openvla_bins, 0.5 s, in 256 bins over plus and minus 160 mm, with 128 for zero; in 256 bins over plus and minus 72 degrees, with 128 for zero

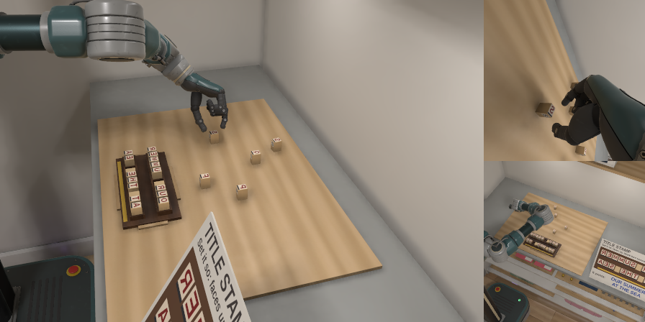R -74 -92 1130, 15 98 11, 94 -18 28, 21, tips 15 22 124, 15 72 125, 6 43 74, -10 40 66, -21 39 60. Base. Camera 643, 1 -82 -58

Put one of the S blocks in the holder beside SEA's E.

128 133 137 128 128 128 55 128 128 128 128 128 128 128 128 128 128 128 128 128 128 128 128 128 128
